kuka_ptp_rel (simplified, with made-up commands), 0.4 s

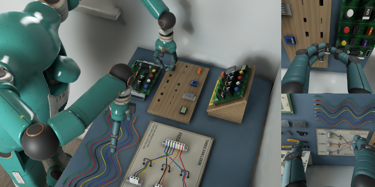R joints 93 66 -65 113 104 -95 -22, 401 -180 261, 0 0 -100, 0 100 0, 126, tips 0 -75 146, 12 74 147, -12 74 147. L joints 92 84 -108 99 99 -56 24, 441 412 74, 5 0 -100, -99 10 -5, 8, tips 0 12 144, 12 -13 146, -12 -14 146. Torso joints 486. Base. Camera 654 -1151 1357, -14 72 -68, 97 24 5

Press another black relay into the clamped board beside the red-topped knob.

R: PTP_REL {A1 -0.03, A2 -0.06, A3 -0.04, A4 -0.13, A5 -0.03, A6 0.00, A7 -0.09}
L: PTP_REL {A1 0.72, A2 7.61, A3 -0.16, A4 17.81, A5 -9.10, A6 0.49, A7 13.29}
L: GRIP(0.0)
L: SET_thumb({thumb_x 0.0, thumb_y -1.5, thumb_z -1.7})
L: SET_index({index_x 0.0, index_y 1.0, index_z -0.9})
L: SET_middle({middle_x 0.0, middle_y 2.0, middle_z -0.9})
